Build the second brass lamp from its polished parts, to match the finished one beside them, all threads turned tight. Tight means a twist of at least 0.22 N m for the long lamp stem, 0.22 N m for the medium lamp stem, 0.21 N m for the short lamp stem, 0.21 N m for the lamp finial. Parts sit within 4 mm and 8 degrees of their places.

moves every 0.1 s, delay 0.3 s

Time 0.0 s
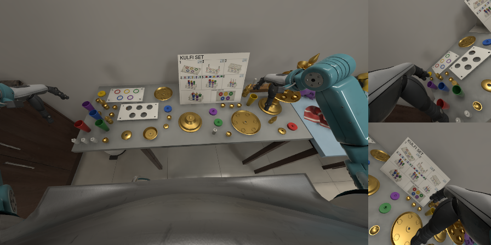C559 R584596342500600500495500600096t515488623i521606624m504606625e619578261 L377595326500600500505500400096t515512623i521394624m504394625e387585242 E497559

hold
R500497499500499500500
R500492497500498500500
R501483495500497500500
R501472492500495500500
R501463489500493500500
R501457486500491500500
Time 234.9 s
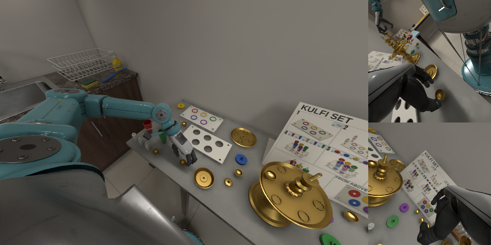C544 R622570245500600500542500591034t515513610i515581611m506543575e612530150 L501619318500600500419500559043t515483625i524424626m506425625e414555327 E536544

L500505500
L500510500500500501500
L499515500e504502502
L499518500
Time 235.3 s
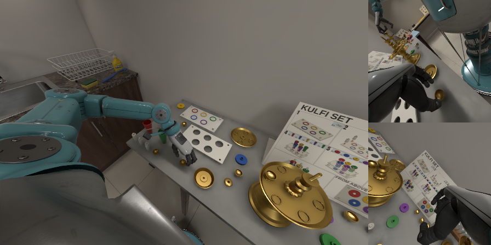C544 R622570245500600500542500591034t515513610i515581611m506543575e612530150 L501620318500600500419500559043t515483625i524424626m506425625e414556327 E536544

L500516501
L500512500
hold
L500501500
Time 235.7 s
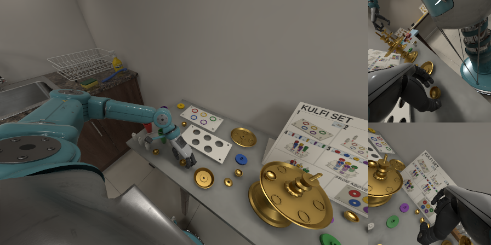C544 R622570245500600500542500591034t515513610i515581611m506543575e612530150 L500627318499600500419500559043t515483625i524424626m506425625e416557328 E536544

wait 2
Lt500495500i500506500m500505500
hold
Lt500495500i500506500m500505500
Lt500495500i500506500m500505500
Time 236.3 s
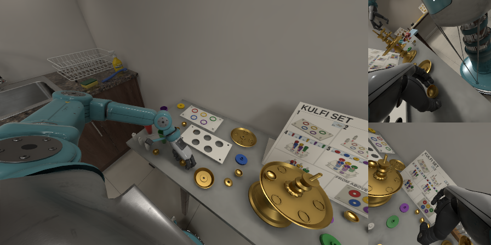C544 R622570245500600500542500591034t515513610i515581611m506543575e612530150 L501628318500600500419500559041t515482625i524426626m506426625e416558328 E536544

Lt500495500i500506500m500505500
Lt500495500i500506500m500505500
Lt500495500i500506500m500505500
Lt500497499i500502499m500501499
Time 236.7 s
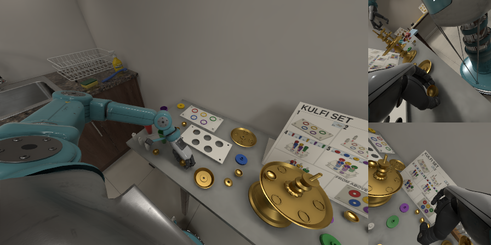C544 R622570245500600500542500591034t515513610i515581611m506543575e612530150 L501628318500600500419500559026t515475625i524434626m506433625e416558328 E536544

Lt501493498i499503498m500502498
Lt501489497i499504498m500503498
Lt501489497m500504498
Li499506499m500505499
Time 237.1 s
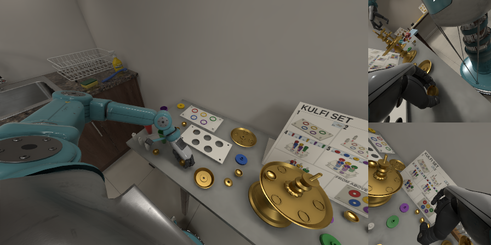C544 R622570245500600500542500591034t515513610i515581611m506543575e612530150 L501628318500600500419500559024t515474625i524436625m506434625e416558328 E536544

L500498500
L500495500
L500488500
L500481500
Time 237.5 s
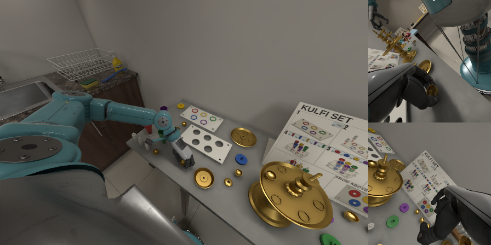C544 R622570245500600500542500591034t515513610i515581611m506543575e612530150 L501628318500600500419500559023t515473624i524436626m506434625e416558328 E536544

L505475497500501500500
L512473492
L523473485500503500500
L533476479500504500500
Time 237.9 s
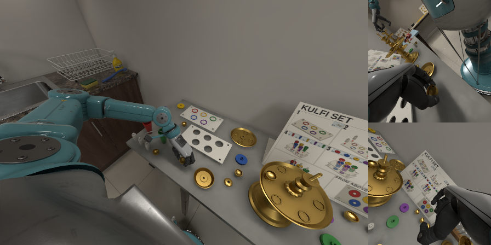C544 R622570245500600500542500591034t515513610i515581611m506543575e612530150 L501620317500600500419500559023t515473624i524436626m506435625e415555328 E536544

L540478475499505500500
L541478473499505500500e546504516
L541478473500505500500e549500514
L540477473500505500500e551498510
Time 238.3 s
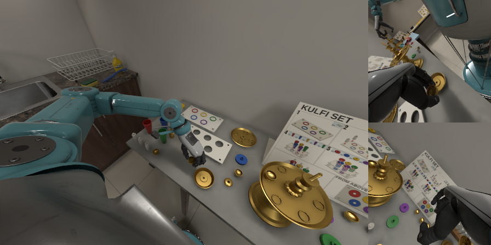C544 R622570245500600500542500591034t515513610i515581611m506543575e612530150 L514610309499600500423500564023t515473624i524436626m506435625e427557333 E536544

L540475474500505499500e551497507
L539474475500505499500e551494504
L538473475500505500500e551491501
L538472475500505500500e551488497
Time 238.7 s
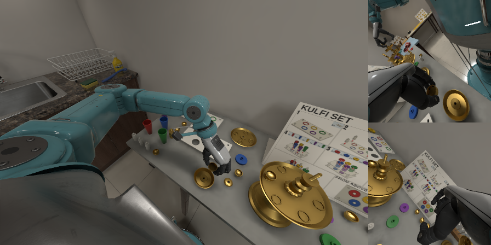C544 R622570245500600500542500591034t515513610i515581611m506543575e612530150 L534598296499600500429500570023t515473624i524436626m506435625e449556338 E536544

L539477474500504499500e551490492
L542486473500504499500e551492488
L542496473500504499500e548496484
L539504475500503499500e543500481
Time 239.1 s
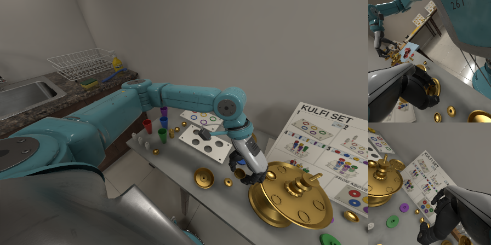C544 R622570245500600500542500591034t515513610i515581611m506543575e612530150 L551588285499600500434499575023t515473624i524436626m506435625e471552337 E536544

L531507479500502499500
L521507486
L511505493500501499500
L504502498
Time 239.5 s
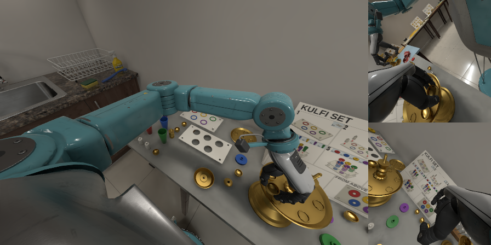C544 R622570245500600500542500591034t515513610i515581611m506543575e612530151 L565589276499600500437499577023t515473624i524436626m506435625e490551330 E536544

hold
hold
hold
hold
L500503500
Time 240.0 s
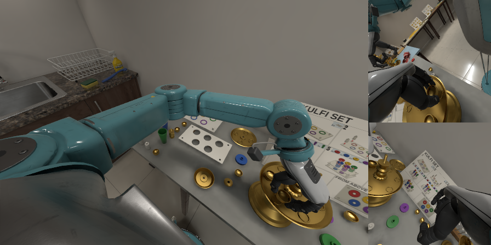C544 R622570245500600500542500591034t515513610i515581611m506543575e612530150 L568590274500600500437500578023t515473624i524436626m506435625e493552328 E536544

L500506500
L500508500
L500508500
L500507500
L500505500
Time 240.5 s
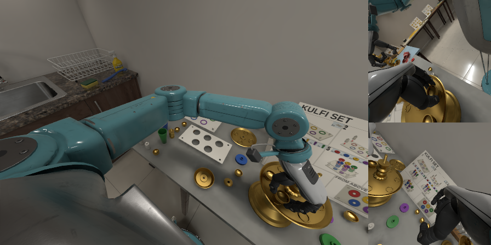C544 R622570245500600500542500591034t515513610i515581611m506543575e612530150 L568592274500600500437500578023t515473624i524436626m506435625e492553328 E536544

hold
L500501500
hold
hold
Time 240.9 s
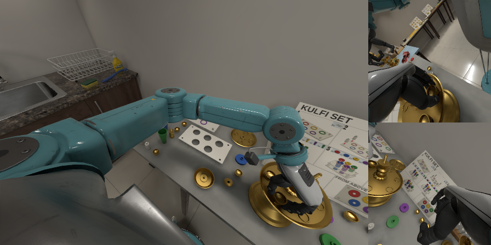C544 R622570245500600500542500591034t515513610i515581611m506543575e612530150 L568595274500600500437500578023t515473624i524436626m506435625e492555327 E536544

hold
Lt501494499i499504499m500503499
Lt500499500i500501500m500501500
Lt500501500i500499500m500499500
Lt500501500i500498500m500498500
Lt500501500i500498500m500498500
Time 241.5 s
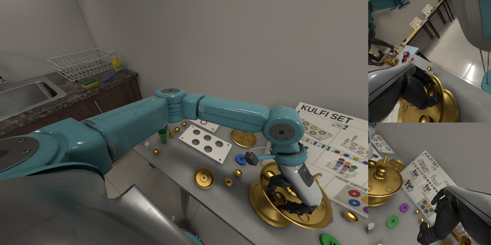C544 R622570245500600500542500591034t515513610i515581611m506543575e612530150 L568594274500600500437500578024t515475624i524436626m506434626e492555327 E536544

Lt500502500i500497500m500497500
Lt500507500i500491500m500493500
Li500491500m500493500
Lt500504500
hold
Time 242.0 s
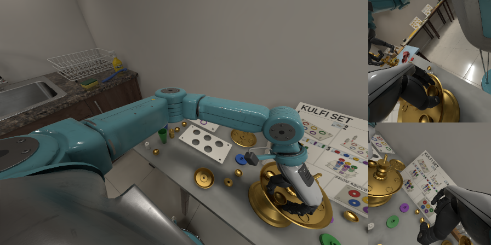C544 R622570245500600500542500591034t515513610i515581611m506543575e612530150 L568594274500600500437500578032t515478624i524431626m506430626e492555327 E536544

hold
hold
L500498500
L500492500
L500485500500499501500
